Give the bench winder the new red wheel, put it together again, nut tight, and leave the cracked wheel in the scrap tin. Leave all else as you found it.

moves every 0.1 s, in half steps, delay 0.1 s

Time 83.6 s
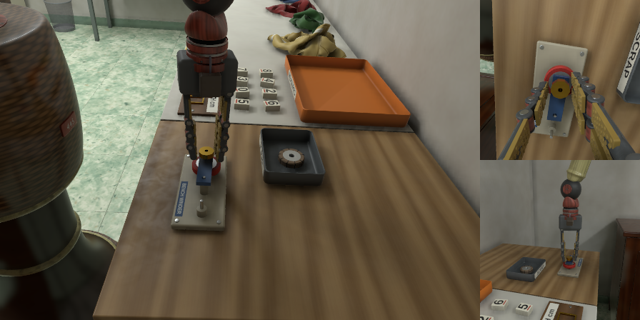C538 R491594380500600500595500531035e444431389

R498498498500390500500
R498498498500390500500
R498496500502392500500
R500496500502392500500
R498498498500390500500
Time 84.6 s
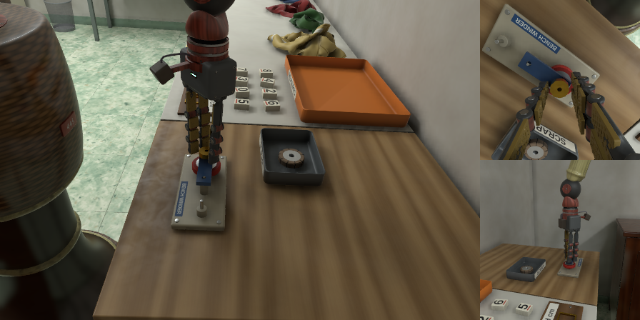C538 R492594380500600500437500577035e444431388

R498496500502390500500
R498496498502392500500
R498498498502392500500
R498498500500390500500
R498496500500392498485
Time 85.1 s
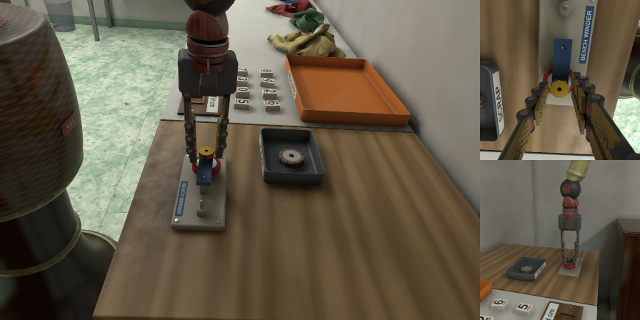C538 R491594380500600500401500487035e445431388

R498496500502396500500
R498498498502406500500
R500498498500440500500
R498496500500484500500
R498496500500540500500
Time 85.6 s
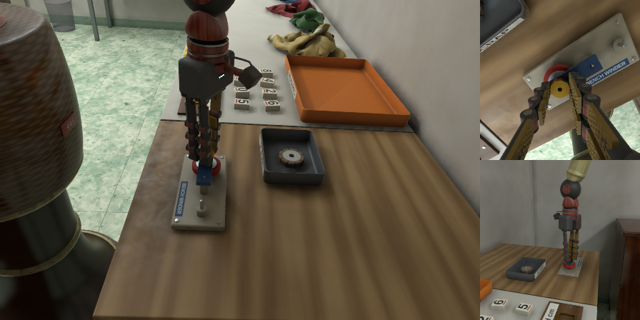C538 R492594380500600500454500411027e445431389

R498496500500586500500
R498496500500606500493
R496496500498610500504
R496496500498610500500
R496496500498610500500
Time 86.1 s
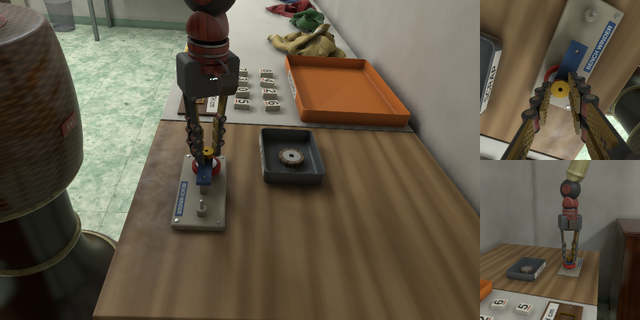C538 R492594380500600500407500464026e445431389

R496496500500610500500
R496496500500608500500
R496496500500608500500
R496496500498610500500
R496496500498610500500
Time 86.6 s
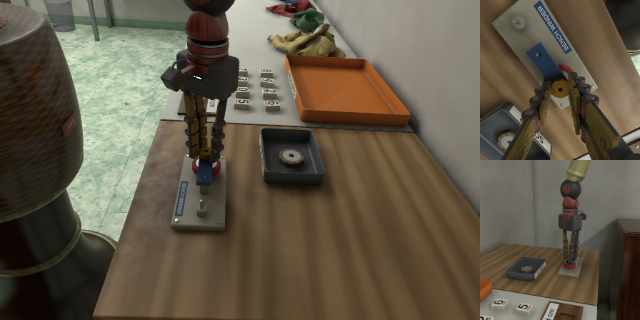C538 R492594380500600500420500560026e444431388

R496496500500610500500
R496496500500610500500
R496496500498608500500
R496496502498608500500
R498496502498610500500
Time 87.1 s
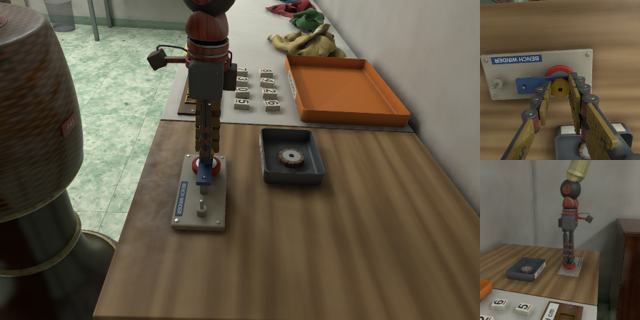C538 R492594380500600500510500600026e444431388

R498496502500610500500
R498496502500608500500
R498496502498608500500
R498496500498610500500
R498496500500610500500
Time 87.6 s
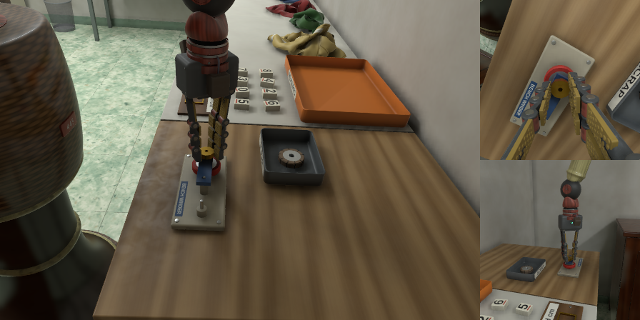C538 R492594380500600500590500544026e444432389

R498496500500610500500
R498496500498610500500
R498496500498608500500
R498496500500608500500
R498496500500610500500
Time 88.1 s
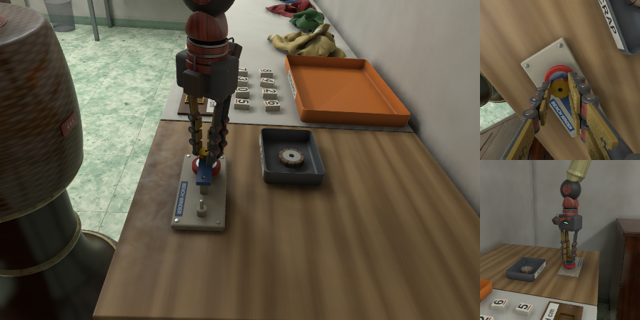C538 R491594380500600500584500446026e444432389

R498498500498610500500
R498498500498602500500
R498496500500564500500
hold
R498496500500504500500
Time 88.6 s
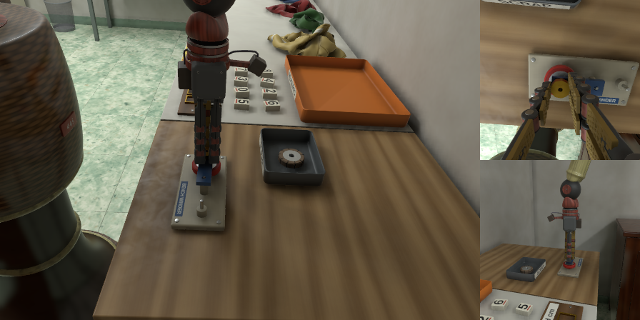C538 R492594380500600500511500401026e444432388

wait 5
R496496500
hold
hold
R496496500500498500510
R496496500500498500509
R496496500500496500500
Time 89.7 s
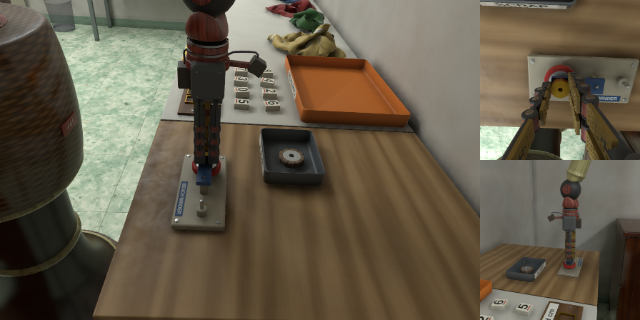C538 R492594380500600500510500401026e444432389

R496496500500490500500
R496496500500454500500
R498496500500414500500
R500496500500394500500
R500496500502390500500
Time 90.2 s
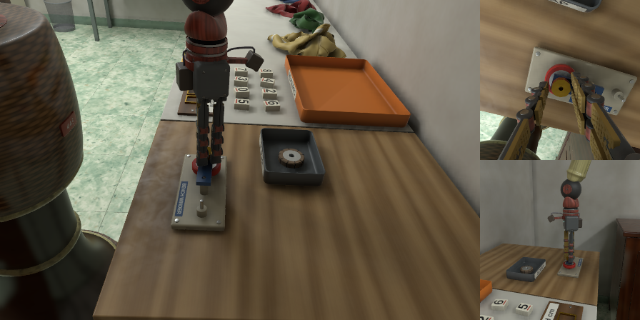C538 R491594380500600500543500410035e444432389

R498498498502390500500
R498498498502390500500
R498496500500390500500
R498496500500392500500
R498498500502392500500
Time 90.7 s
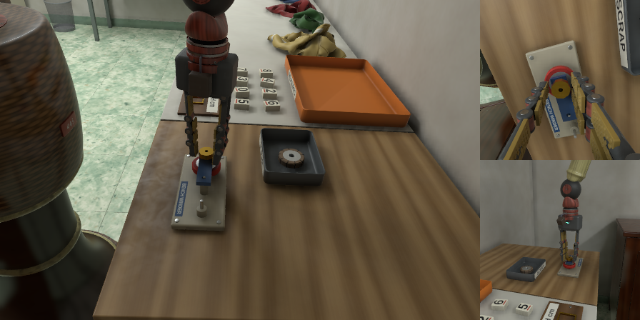C538 R491594380500600500600500490035e444431389

R498498498502390500500
R498496498500390500500
R498496500500392500500
R498498500502392500500
R498498498502390500500
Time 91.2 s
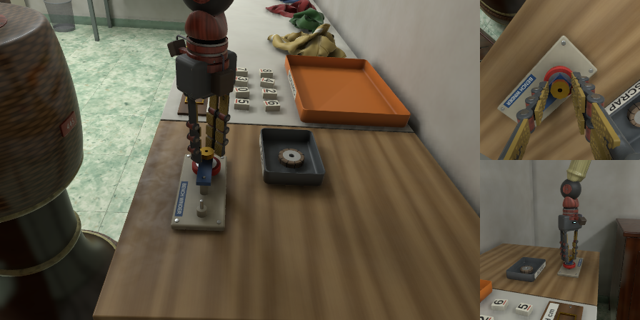C538 R491594380500600500561500580035e444431389

R498496498500390500500
R498496500500390500500
R498498500500392500500
R498498500502392500500
R498498500502390500500
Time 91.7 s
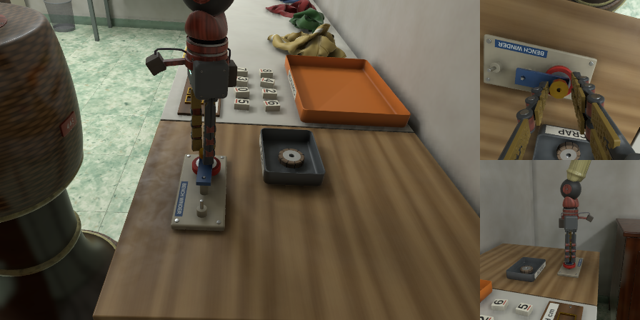C538 R491594380500600500464500593035e444431389

R498496498500390500500
R498496498500390500500
R498496500502392500500
R498498500502392500500
R498498500500390500500
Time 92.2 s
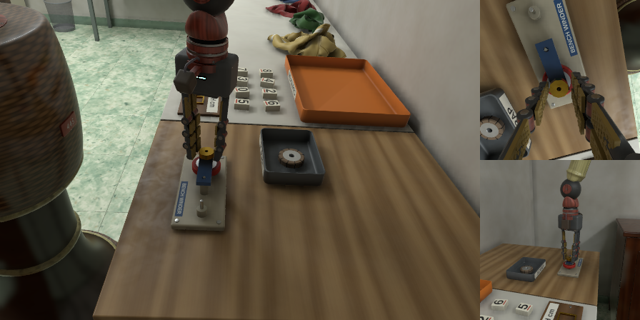C538 R491594380500600500404500527035e444431389

R498498500500390500500
R498496500502392500486
R498496498502396500500
R498496498502406500500
R498498500500440500500
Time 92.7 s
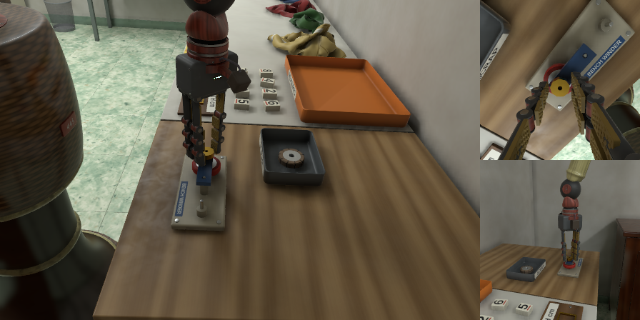C538 R491594380500600500433500426035e444431389

R500498500500484498500
R498498500500540498500
R498498500500586500500
R498498500500608500492
R498498500500610500500
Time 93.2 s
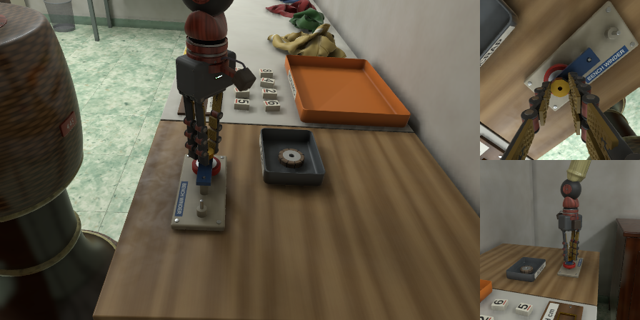C538 R491594380500600500436500423026e444431389

R498498498498608500504
R498498498498610500500
R496498498500610500500
R496498498500610500500
R496498498498610500500
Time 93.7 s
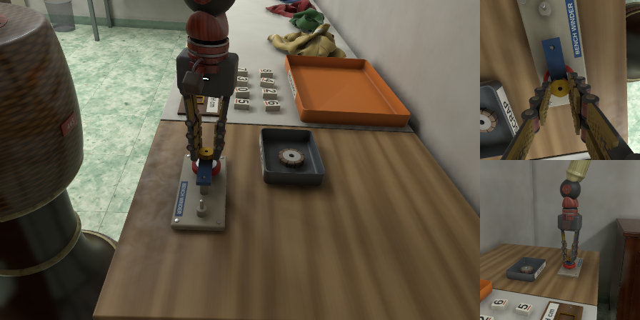C538 R492594380500600500403500524026e444432389

R494498500498608500500
R494498500500608500500
R494496500500610500500
R494496500498610500500
R494498500498610502500
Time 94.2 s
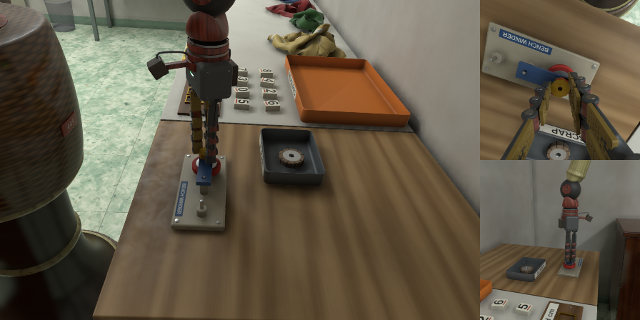C538 R492594380501600500470500595026e444432388

R494496502500608500500
R494496502500608500500
R494496502500610500500
R494496502500610502500
R494496502500610502500
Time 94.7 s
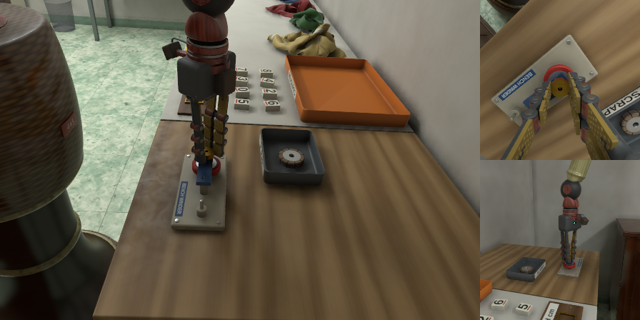C538 R492594380501600500558500582026e444432388

R496498504500610502500
R496498504498608502500
R496498504498608500500
R496496504500610500500
R496496502500610500500
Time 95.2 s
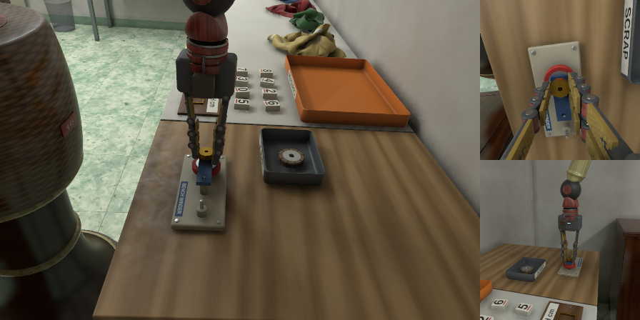C538 R491594380500600499599500483026e444432389

R498496502500608500500
R498496502500608500500
R498496502500610500500
R498496502500602500500
R498496502500564500500
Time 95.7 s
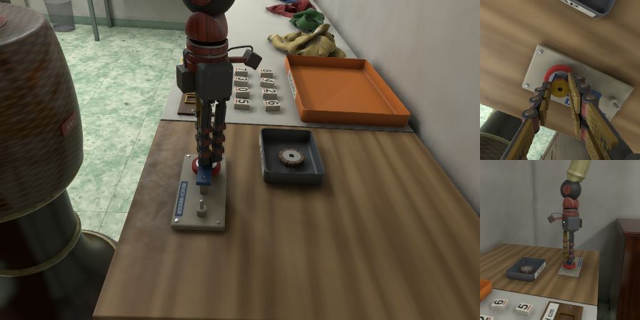C538 R491594380500600500537500407026e444432389

R498496502500524500500
hold
hold
R498496502500498500510
R498496502500496500509
hold
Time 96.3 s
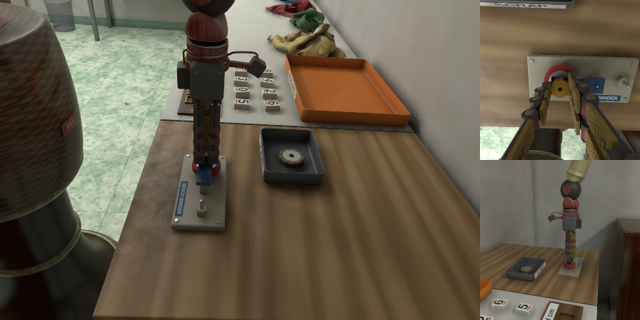C538 R491594380500600500509500400026e444432388

R498496500500488500500
R498496500500450500500
R500496500500412500500
R500498500500394500500
R498498500502390500500
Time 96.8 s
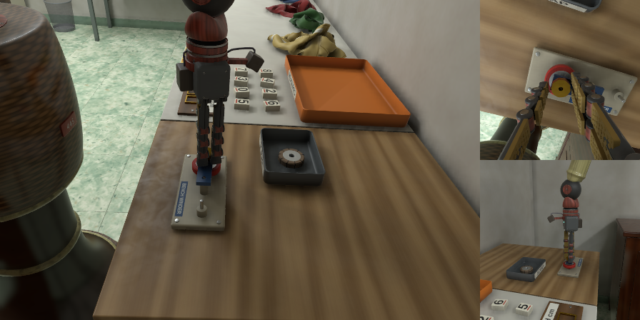C538 R491594380500600500543500410035e444432389

R498496500502390500500
R498496498502392500500
R498496498500392500500
R498498498500390500500
R498498500502390500500
